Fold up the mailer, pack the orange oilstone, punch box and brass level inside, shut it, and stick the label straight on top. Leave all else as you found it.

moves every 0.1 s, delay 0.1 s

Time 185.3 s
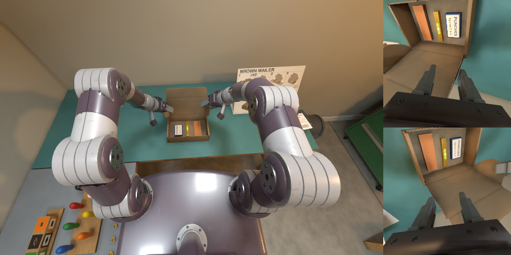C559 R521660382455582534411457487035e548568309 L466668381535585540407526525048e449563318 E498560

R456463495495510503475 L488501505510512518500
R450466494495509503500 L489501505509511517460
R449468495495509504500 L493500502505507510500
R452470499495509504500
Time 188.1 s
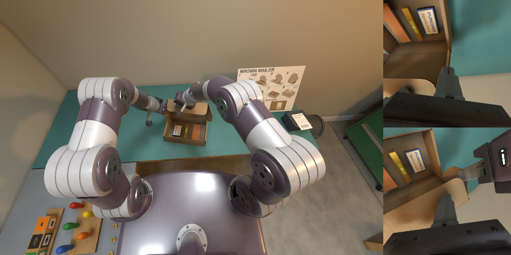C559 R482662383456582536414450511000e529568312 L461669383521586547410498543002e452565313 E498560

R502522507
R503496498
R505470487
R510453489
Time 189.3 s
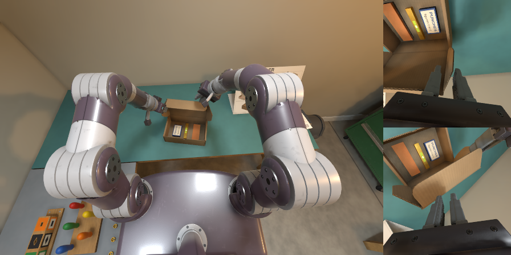C559 R511648384456584533420447528030e542558308 L460664381521586546409500541040e451562312 E498560

R531501508480527510515 L492489500484473482512
R530501509481527510500 L493496505480468479500
R530501508481527510514 L494496507480467478513
R529501507480527511500 L494495506480467478500
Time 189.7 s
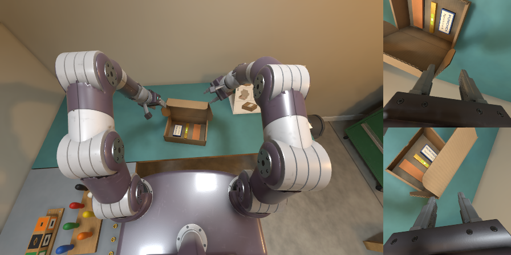C559 R523649387455585527444450566046e548558314 L457659381526589537404526506053e447553318 E498560

R527504506481526510507 L494494505481467479513
R523515505485521508500 L495495506481466479500
R519527505490515505500 L495496507481466479489
R512540504495507503500 L495501507481466481500
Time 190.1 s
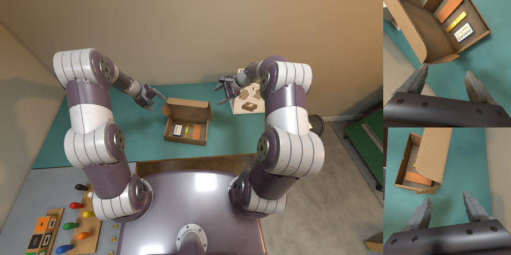C559 R535654390451585521483467593067e555562321 L454657385541588526432548445074e442556323 E498560

R505544503 L494508507481465483500
R501529501 L494517505480464486500
R500510499 L494522504481466489500
R500500498501500499500 L497515501488479494500
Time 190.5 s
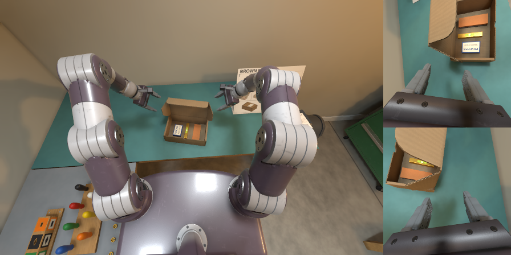C559 R538668391450584520487470594067e558572327 L452663387548585524482536409068e437562327 E498560

L499504499496492498500
hold
hold
hold
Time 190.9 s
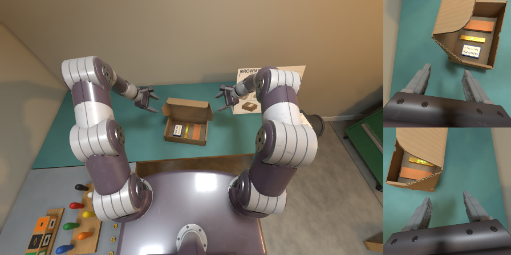C559 R538668391451585520487470594067e558572328 L451665388548584524495530405068e436565330 E498560

hold
hold
L501499499
hold
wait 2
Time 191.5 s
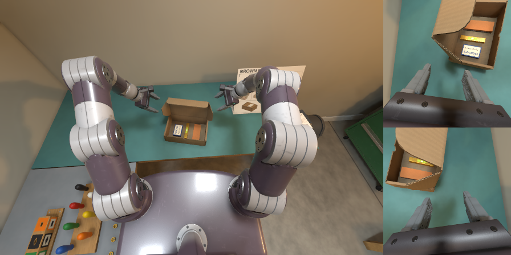C559 R538668391451585520487469594067e558572327 L452665388548584524495531405068e436565330 E498560

R497499491500504500497 L506499505500507500497
R495500484500509500500 L513500510500513500500
R494501480500510500500e494492482 L517501509500513500503e505510508
R494501480500509500503 L518501504501510500507
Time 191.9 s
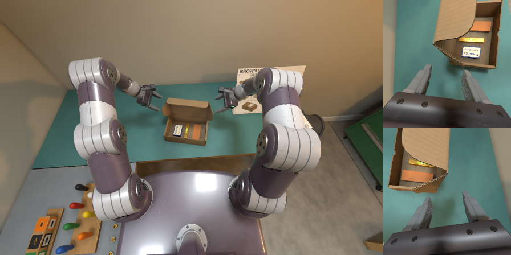C559 R536668387453585525495469595064e557570325 L455665391550585518483530406065e437567332 E498560

R491500483500508501500 L522500499
R487500488500506501505 L524499494500502500490
R480499494500503500500 L521503488500500500500
R475500497500501500489 L515508482500500499494
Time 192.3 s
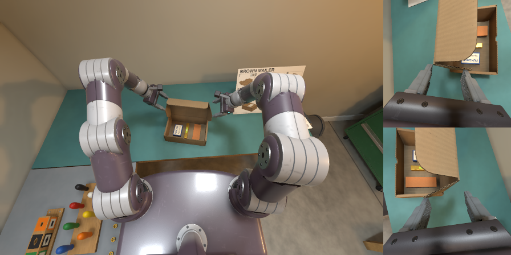C559 R532669381455584530505469595072e554567318 L464666390551585515477531408062e442568334 E498560

R476503494 L506513478501500499500
R480508488500499500485 L500517475501500500496
R487512482501500500500 L497519476503500500500
R494515478502500501496 L496521478505501500496
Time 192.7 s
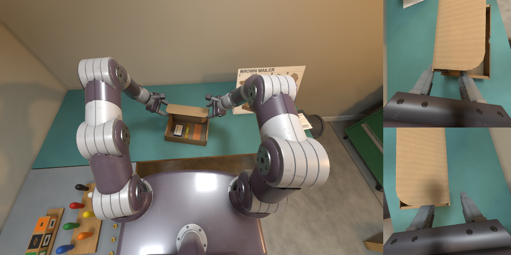C559 R523671378456585529504469595056e549567317 L466671382552584517477533408052e443567332 E498560

R498517478504500501500 L495522481509505501500
R499518480506499500496 L495522483512509502497
R499519483509496497500 L494523486513511503500
R500519486512492495500e499519485 L494522489512511503500e496511502
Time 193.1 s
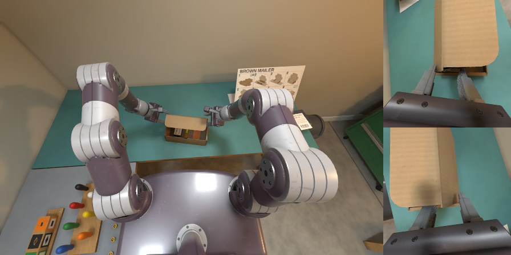C559 R522679369456583534503463593048e547572311 L464680375553581525470546417047e440570332 E498560

R502519489513489494500e500518490 L496515493507507503500e496509504
R503518492512489494500e501514498
R502511495508493496500e501507503
R500504497e500502503
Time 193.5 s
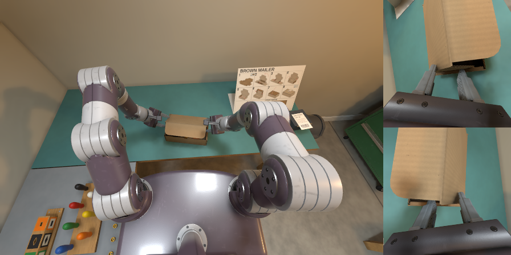C559 R522686365457580541487450585048e547578307 L463684373553580528462552424046e438574333 E498560

R499501498500500500497e500500501
R499500498499500500497e500500501
Re500500501 L500499499
hold
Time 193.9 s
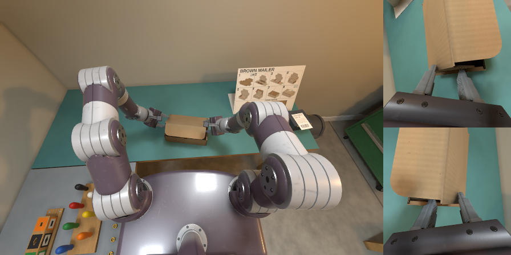C559 R522687364457580542485448584046e547579307 L463684373553580528461552424046e438574333 E498560

R500500498500500500500
hold
hold
L491487493497496500524
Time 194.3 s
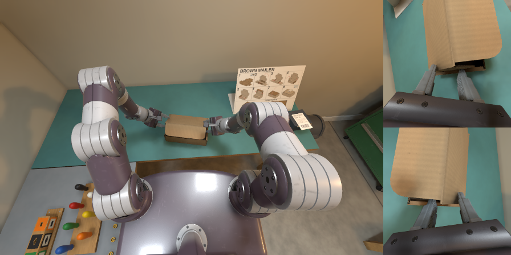C559 R522687364457580542485448584046e548579307 L463684373553580528461552424046e438574333 E498560

L483474487492490499500
L485470479488485499500
L495474473485482500500
L512481474487484500500
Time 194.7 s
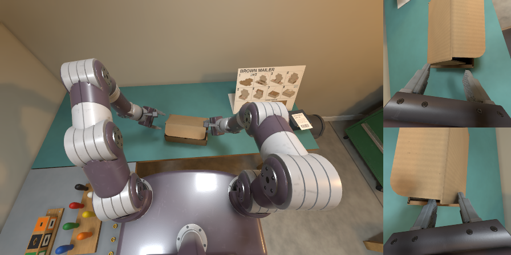C559 R523687364457580542485448584046e548579307 L458675367549583526475542413070e437565328 E498560

L528488480490489500500
L541495486
L547500491498499500492
L539508495
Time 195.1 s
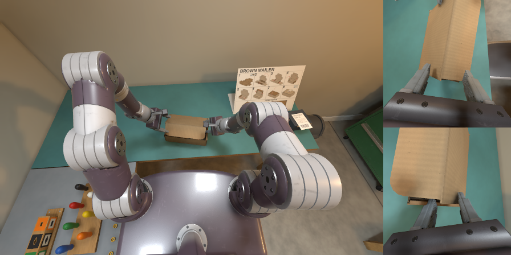C559 R522687364457580542485448584046e547579307 L471671360545586522488531406070e445557323 E498560

L527514499500500500488
L514517504
L506517509501500499497
L502517510
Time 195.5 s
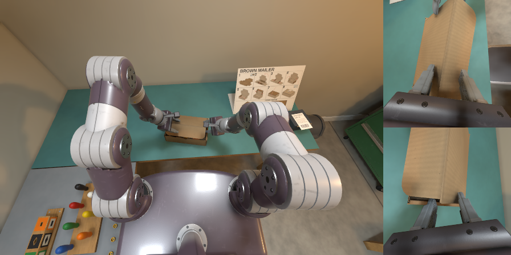C559 R522687364457580542485448584045e547579307 L481677361545586522488531406051e454561325 E498560

L501516510
L501511506
hold
L500502500
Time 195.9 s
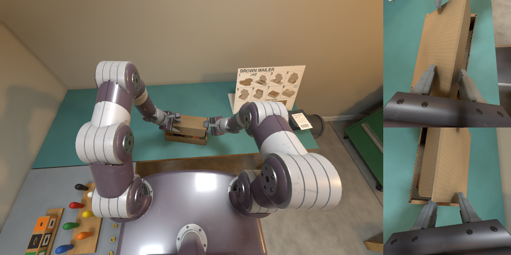C559 R522688364457580542485448584046e547579307 L481682364546586523488531406051e454567329 E498560

hold
R503497499 L500502500500501500505
R519488495e511486502 L502506501e500503501
R537480491500500499484e510487501 L504511502500502500513e503511507
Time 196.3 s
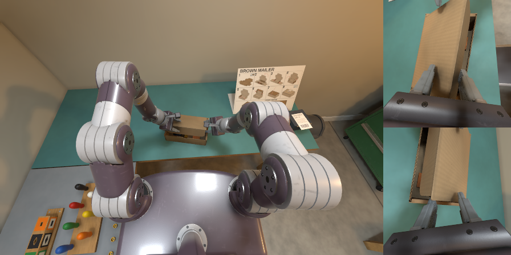C559 R524687364457580542485448584045e548579307 L481683364546586523488531406056e455567330 E498560

R545481488499501497500 L504514502
R546488487497502492500 L502514500499500501500
R541496490493504484500 L501512498496500501500
R535502493491506477500 L500508497493500501500
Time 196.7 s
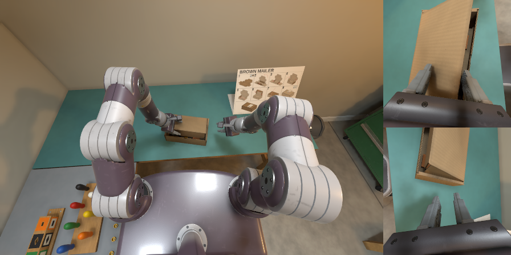C559 R542681359464584541482451586030e555572305 L482689365546586521486531406065e455573333 E498560

R533505495490507474500 L499506496492500501500
R534505496489507473500 L499505496492500501500
R535505496489507472500 L499504496492500501500
R536505495492508473500e489499526 L499504495493500502529
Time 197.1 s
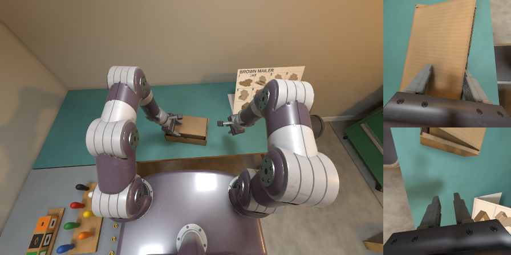C559 R557683358501596529476472593030e553564310 L482691364545589512486521403065e456575335 E498560

R535505496501509479500e494513497 L497506490496499504500e502502504
R533503497510509486500 L496507485497499505500
R530502499517508492500 L498507487498500504500
R528502498520508495500e505525466 L499509492499500502500e503503503
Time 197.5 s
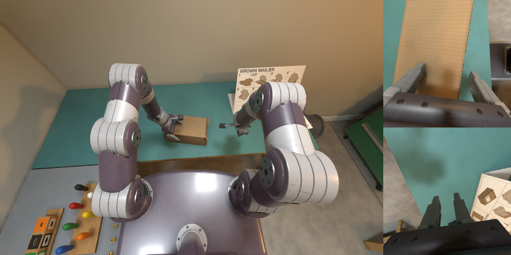C559 R569684356528592529480476595030e551567310 L482692360541591508486515402094e457574335 E498560

R528503498522508496500e508518487 L500511496
R530504502525508496500e513516506 L499511498
R531504504528509497500e518522513 L499505499
R532502503529509497500e521529515 L500493499e500501501
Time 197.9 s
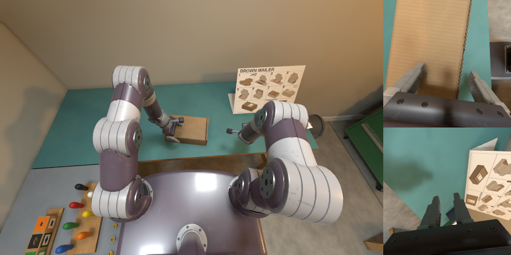C559 R583685358539573556488444582030e555575304 L481696360539592508486515402094e458576338 E498560

R535502502524504499500e531528512 L500484499
R540504500515496503500 L499479499
R544506500507490507500e559512497 L489482502500500501492e499490495
R547506500503487509500 L469486510499500504500e482490496
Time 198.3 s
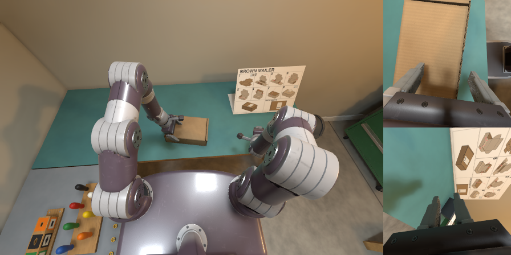C559 R599687359537556574491422563030e568586307 L481690359539592507486514402094e458572336 E498560

R547506501501485509500 L453490517498500506491
R546504501500485508500 L446492519498499507500
R545504500499485508500 L444492519499499508492
R546505501499485508500 L444491519499499508500
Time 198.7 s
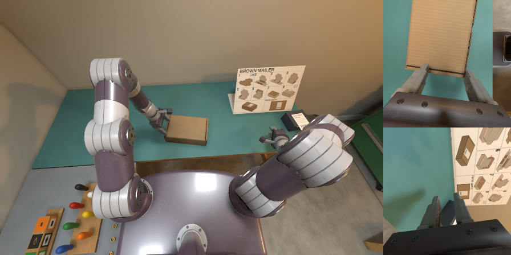C559 R618690361512557581490420559030e592589302 L461686367531595506485511402069e448569335 E498560

R546505501500485509500 L445491518499500508492
R546504501500485509500 L445491518498500508500
R536503500499488507500 L445492518498499508491
R517502499499494503500 L444492519499499508500
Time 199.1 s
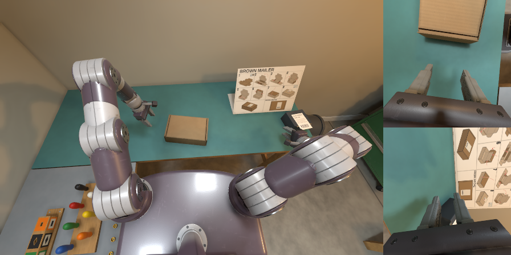C559 R637693362486557581488418556030e610599299 L438682375520598504485507401052e437569334 E498560

R503499499 L444491519499500508492
L444491518499500508500
L454493515499499507500
L476496508
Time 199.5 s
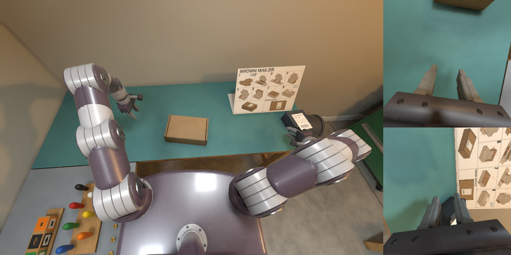C559 R640693362483557580488418556030e614603298 L415679382510599502485503401044e429573334 E498560

hold
hold
hold
hold
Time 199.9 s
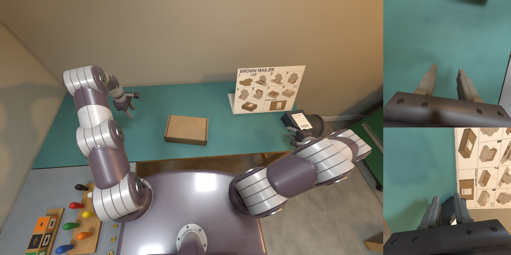C559 R640693362483557580488418556030e613603298 L412678384508600502486503401044e426575335 E498560

hold
R498498500 L498500499
hold
L499500499
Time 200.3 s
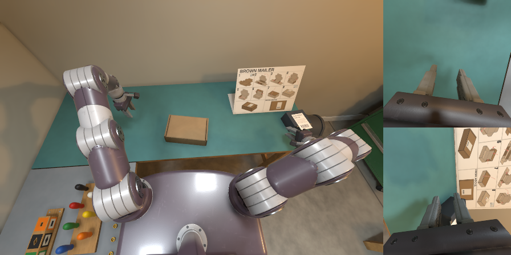C559 R640693362483557580488418556030e613603298 L411678384507600502486503401044e426575335 E498560

hold
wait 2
B499493500
B496479500
B493463500
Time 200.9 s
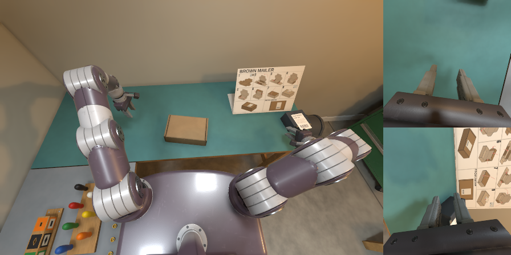C559 R640693362483558580487418556030e614603298 L412679384508600502486503401044e427576334 E498560

R505502498 B491452500
B491446500
B491445500
B491451500
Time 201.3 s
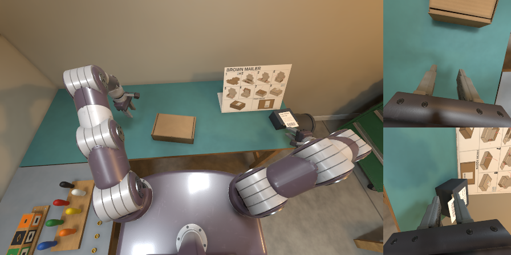C559 R639693362483557580488418556030e609603299 L411678384507600502486503401044e423575335 E498560

B493462500
B496476500
hold
hold
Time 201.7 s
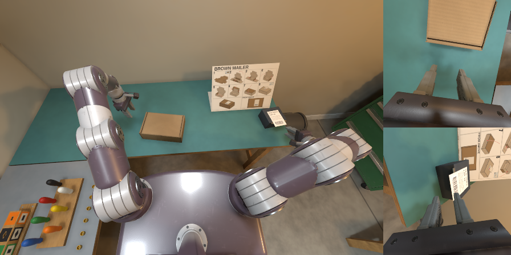C559 R638693362483557580488418556030e610602299 L410678384507600502486503401044e423576335 E498560

hold
hold
hold
hold
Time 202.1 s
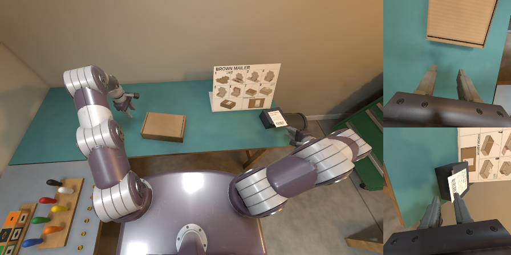C559 R640692362483558580487418556030e614602298 L412679384508600502486503401044e427576334 E498560

hold
hold
R496503511
R494507521
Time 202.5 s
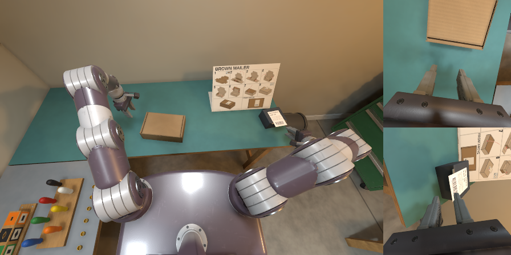C559 R640693362483557580488418556030e613602298 L412678384507600502486503401044e426576335 E498560

R494509525
R495507523
R495502520
R495499516501500500470
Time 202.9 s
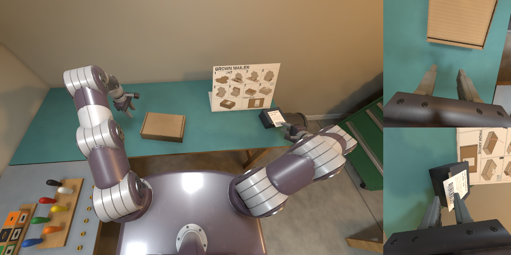C559 R637697372482558580488418556030e611607304 L411678384507600502486503401044e426576334 E498560

R497496509
R499494503
R500498500
R500501498
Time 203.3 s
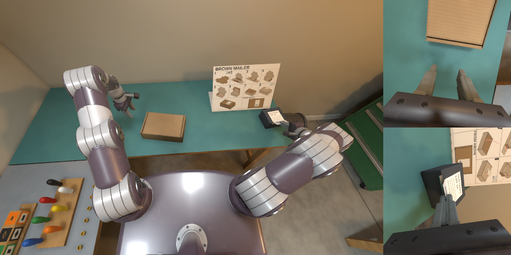C559 R637694377483556581488417555001e611607307 L412678384508600502486503401044e427576335 E498560

R500501498
hold
hold
hold
R500490499
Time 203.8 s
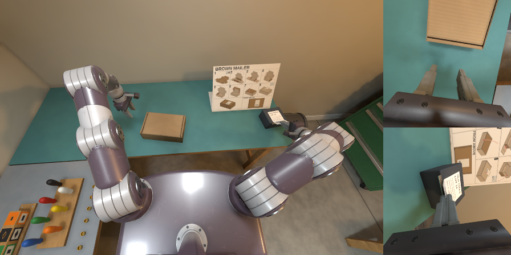C559 R637694376483556581489417555000e611607307 L412678384508600502486503401044e427576335 E498560

R499477499
R500466497
R500461493
R499458489
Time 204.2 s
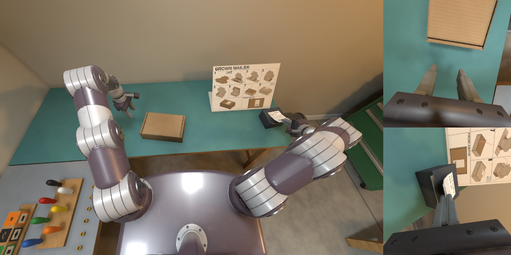C559 R636686376483557580488418556000e609599306 L411678384507600502486503401044e426575334 E498560

R493458487
R473468489500501500500
R450480492500503500500
R435490496500504501500e462471501 Le499501500
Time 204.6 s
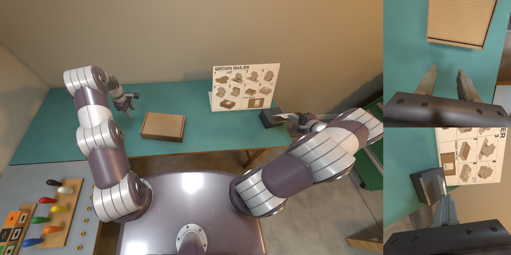C559 R635671373483557580488418556000e605582303 L411678384507600502486503401044e426576335 E498560

R429496498500503501500e460479503
R427500499500503501500e459484506
R428501499500503501500e458487507
R428500499500503501500e456491506
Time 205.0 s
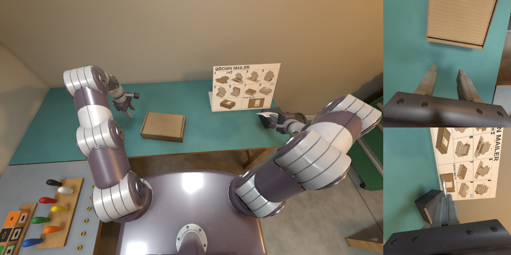C559 R605668371489557581492418557000e589572304 L412678384508600502486503401044e427576335 E498560

R428500499500503501500e453493505 Le500500500
R428500499501504501500
R428499499501504501500
R428500498500503501500
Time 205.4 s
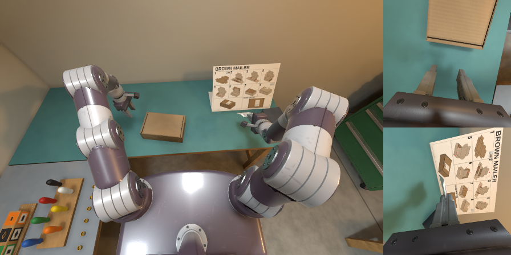C559 R575668372495557582496418557000e569568306 L412678384508600502486503401044e427575335 E498560

R428500498500503501500
R429500498501504501500
R429500498501504502500
R429499499500503502500
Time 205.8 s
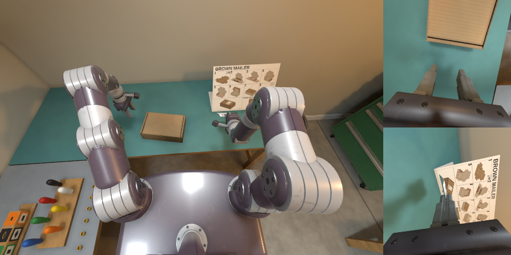C559 R546668371500557582499418557000e546567307 L412678384508600502486503401044e427576335 E498560

R429499499500503501500
R429499498500504501500
R430499498500504501500
R430499498500503501500
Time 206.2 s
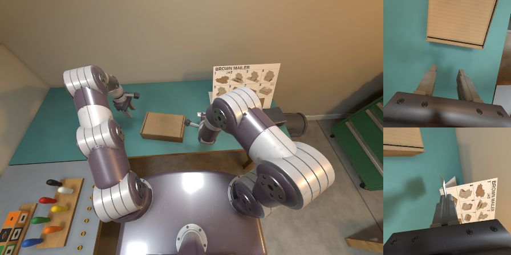C559 R516668371505557582503418557000e524568306 L412678384508600502486503401044e427575335 E498560

R431501498500503501500
R437503498
R445504498499501501500
R452505499
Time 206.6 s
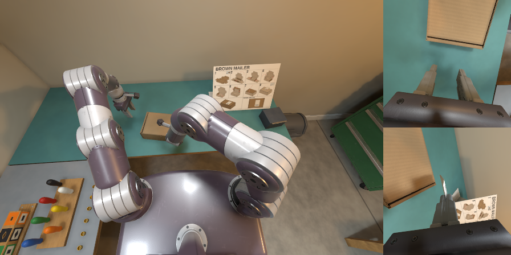C559 R487669370510557582505418556000e505573303 L412679384508600502486503401044e427575335 E498560

R455507500
R455508500
R458507500
R475504500501499501500
